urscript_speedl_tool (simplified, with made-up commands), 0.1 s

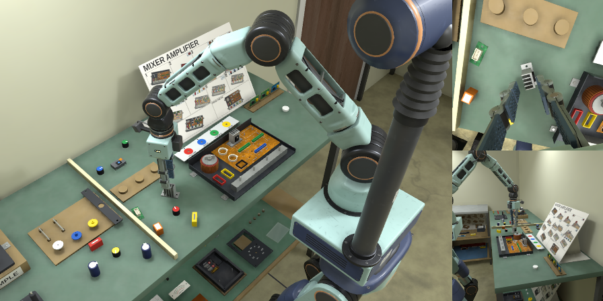R -166 973 925, 0 100 1, 21 -1 98, 33. Base. Camera 1904, 0 68 73, 100 -1 0

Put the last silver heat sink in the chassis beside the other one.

speedl(in_tool([-0.001, 0.001, 0.030, 0.00, 0.00, 0.00]), a=5)
rq_move(194)
set_base([0.000, 0.000, 0.00])
